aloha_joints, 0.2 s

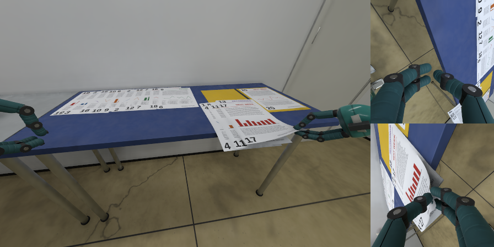R joints 59 80 -88 81 -2 21 -103, 528 -393 788, 56 49 -67, -49 -46 -74, 0, tips 0 -7 148, 12 5 148, -12 6 148. L joints 24 94 -37 131 -125 41 41, 400 327 868, 49 -20 -85, 80 -28 53, 3, tips 0 10 145, 12 -10 147, -12 -10 147. Torso joints 474. Base. Head 0 35. Camera 196 0 1043, 82 0 -57, 0 -100 0
[0.417, 1.649, -0.651, 2.287, -2.175, 0.722, 0.723, 0.02, 0.000, 0.010, 0.145, 0.012, -0.010, 0.147, -0.012, -0.010, 0.147, 1.027, 1.401, -1.545, 1.422, -0.027, 0.366, -1.805, 0.00, 0.000, -0.007, 0.148, 0.012, 0.005, 0.148, -0.012, 0.006, 0.148, 0.474, 0.000, 0.000, 0.000, 0.000, 0.611]

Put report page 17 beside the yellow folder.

[0.417, 1.649, -0.651, 2.287, -2.175, 0.722, 0.722, 0.02, 0.000, 0.010, 0.145, 0.012, -0.010, 0.147, -0.012, -0.010, 0.147, 1.027, 1.403, -1.544, 1.423, -0.027, 0.366, -1.806, 0.02, 0.000, -0.012, 0.145, 0.012, 0.012, 0.147, -0.012, 0.012, 0.147, 0.474, 0.000, 0.000, 0.000, 0.001, 0.611]
